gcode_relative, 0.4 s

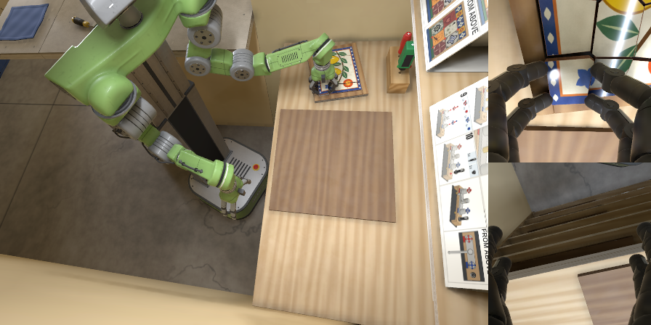R 392 -200 972, 0 0 -100, -19 98 0, 126, tips 18 -74 147, 18 74 147, -18 74 147, -18 -74 147. L 430 412 917, 7 4 -100, 86 51 8, 40, tips 18 27 147, 18 -29 146, -18 -26 146, -18 25 146. Base. Camera 754 -343 2050, -35 23 -91, 82 54 -18

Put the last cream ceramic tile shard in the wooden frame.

T2 G91 G1 X-0.5 Y0.0 Z-1.3 A0.0 B0.0 C0.2 S38.4
T2 M100 (thumb) 0.5 13.7 3.6
T2 M100 (index) 0.0 -18.8 5.2
T2 M100 (middle) 0.0 -17.7 5.6
T2 M100 (ring) 0.0 17.0 5.5
